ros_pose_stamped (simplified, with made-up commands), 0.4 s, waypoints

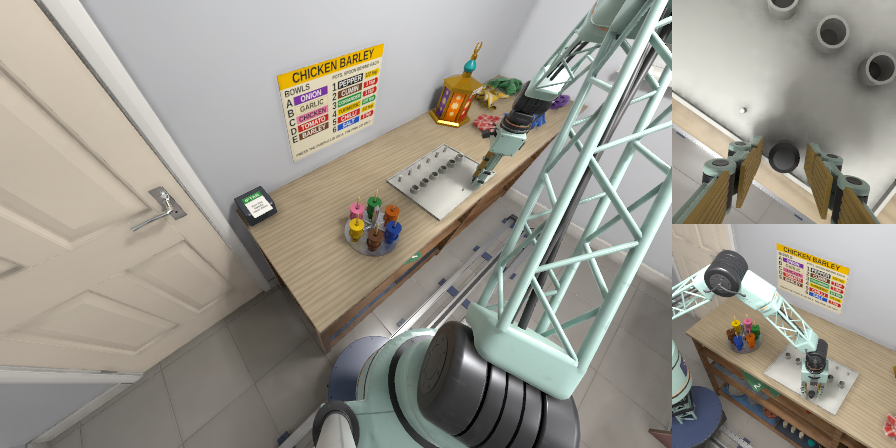R 747 -472 49, 0 0 -100, 89 -46 0, 52. Base. Camera 52 205 736, 58 -4 -81, -7 -100 0
pose: {position: {x: 0.7469, y: -0.4716, z: 0.0486}, orientation: {x: -0.853, y: -0.521, z: -0.001, w: 0.002}}
gripper: {position: 0.0520}
base: {forward: 0.0000, left: 0.0000, turn_left: 0.000}

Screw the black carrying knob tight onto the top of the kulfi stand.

pose: {position: {x: 0.7468, y: -0.4716, z: 0.0496}, orientation: {x: -0.853, y: -0.521, z: -0.001, w: 0.002}}
gripper: {position: 0.0277}
base: {forward: 0.0001, left: -0.0001, turn_left: 0.000}
